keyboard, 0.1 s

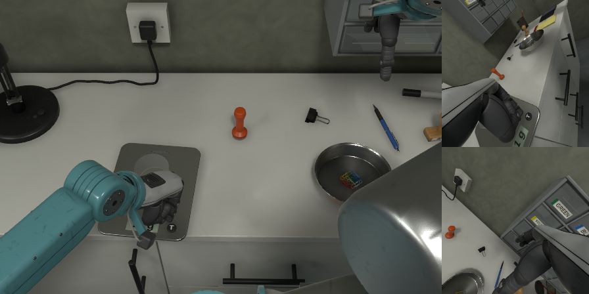R 246 518 623, 0 100 0, 2 0 100, 96, tips 15 -12 123, 21 106 124, 4 106 125. L -106 759 459, 0 100 0, -59 0 -81, 0, tips 21 -44 81, 18 -48 125, 7 -44 74. Camera 820, -1 78 63, 100 1 0

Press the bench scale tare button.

L> f4
